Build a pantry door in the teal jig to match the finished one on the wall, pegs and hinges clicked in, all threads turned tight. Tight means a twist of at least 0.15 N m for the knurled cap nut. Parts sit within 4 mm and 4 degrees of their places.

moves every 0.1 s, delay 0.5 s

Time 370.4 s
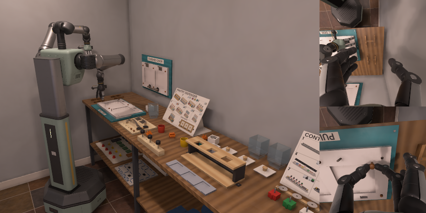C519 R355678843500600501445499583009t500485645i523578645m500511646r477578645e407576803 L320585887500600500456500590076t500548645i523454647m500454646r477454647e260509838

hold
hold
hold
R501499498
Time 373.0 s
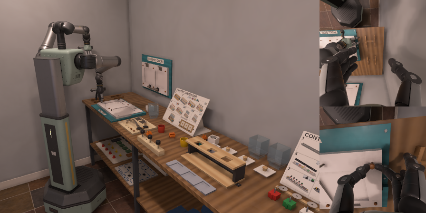C519 R353685847500600500445501584009t500485645i523578645m500511646r477578645e403580805 L320585887500600500456500590076t500548645i523454647m500454646r477454647e260509838

hold
hold
R500502499t500514494i500500499m500482492r500501500
R500503499m500481491
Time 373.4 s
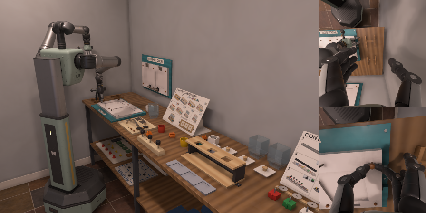C519 R353685847500600500445500584009t500485645i523578645m500511646r477578645e403580805 L320585887500600500456500590076t500548645i523454647m500454646r477454647e260509838

R500504498t500515494m500480491
Rt500514494r500499500
R501503498
hold
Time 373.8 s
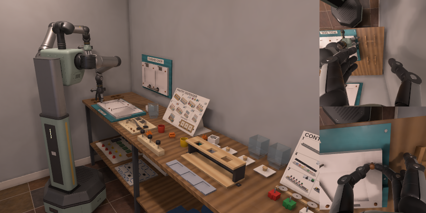C519 R353686847500600500445500584008t500485644i523578645m500511646r477578645e402580805 L320585887500600500456500590076t500548645i523454647m500454646r477454647e260509838

hold
hold
Rt500507497m500489496
Rt500499500m500499500
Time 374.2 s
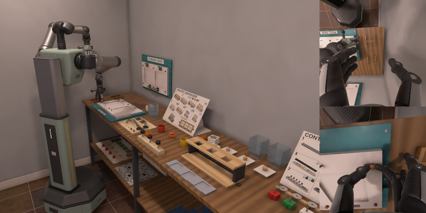C519 R353686847500600500445500584008t500486644i523578645m500511646r477578645e402580805 L320585887500600500456500590076t500548645i523454647m500454646r477454647e260509838

R500502498m500501500
Rt500499500
Rt500499500
Rt500499500i500502499m500501500r500502499
Rt500497500m500504500
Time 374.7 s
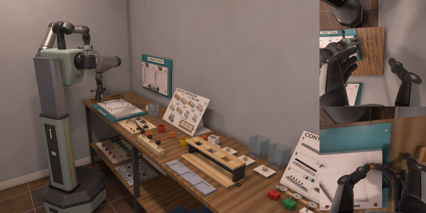C519 R353686847500600500445500584009t500485644i523578645m500512646r477577645e402580805 L320585887500600500456500590076t500548645i523454647m500454646r477454647e260509838

Rt500496500
Rm500504500
Rt500497500
R501495499
R501486498t500498500
R500484498t500500501i500509496r500509496
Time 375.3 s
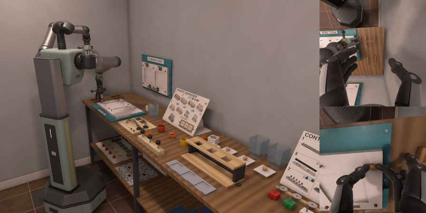C519 R353687847500600500445500584013t500483644i523579644m500514646r477578644e402581805 L320585887500600500456500590076t500548645i523454647m500454646r477454647e260509838

Ri500512493r500513493
Ri500517490r500517490
Ri500515490r500515490
Ri500511492r500511492
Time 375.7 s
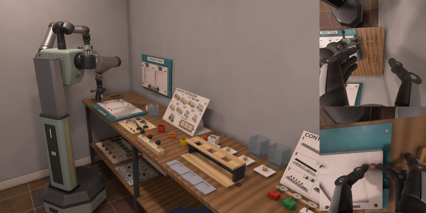C519 R353686847501600500445501584020t500480644i523580644m500517646r477579644e403579805 L320585887500600500456500590076t500548645i523454647m500454646r477454647e260509838

Rt500503500i500506495m500498501r500507494
Rt500505500m500496501
Rt500505500
Rt500505500m500494500
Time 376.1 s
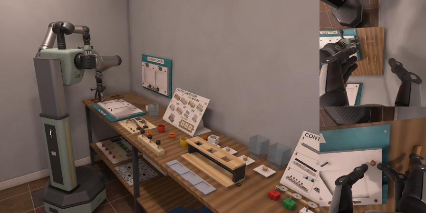C519 R353682846500600500445500584021t500479645i523594636m500518646r477593637e403578804 L320585887500600500456500590076t500548645i523454647m500454646r477454647e260509838

Rt500505500m500494500
Rt500505500m500494500
Rt500505500m500494500
Rt500505500m500494500
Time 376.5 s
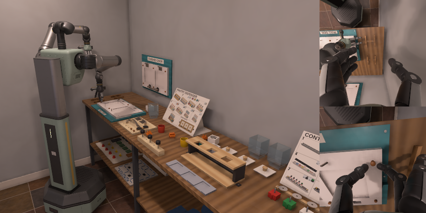C519 R353682846500600500445501584016t500482645i523601631m500516647r477601631e403578805 L320585887500600500456500590076t500548645i523454647m500454646r477454647e260509838

Rt500505500
Rt500501500m500497499
R500501499t500505497i500499500m500491495r500501499
R500506500t500505497i500499501
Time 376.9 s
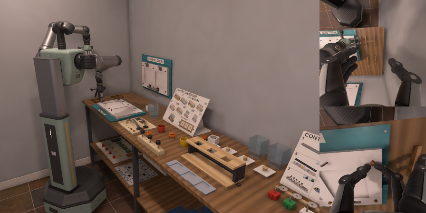C519 R353682846500600500445501584004t500488645i523602630m500510647r477600631e403578804 L320585887500600500456500590076t500548645i523454647m500454646r477454647e260509838

R500510500t500503499i500498502m500495498r500499501
R501511499t500502499i500498501r500498501
R501512498t500504498m500492497
R500515499t500505498m500490495
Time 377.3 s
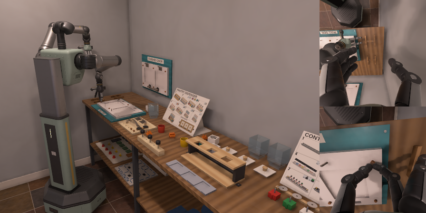C519 R353682846500600500445500584000t500491645i523602630m500506647r477600631e403578805 L320585887500600500456500590076t500548645i523454647m500454646r477454647e260509838

R500515499i500498502m500490496r500498501
R500512498i500498501m500489496
R500509498t500506498m500488495
R501503498t500507498m500487494
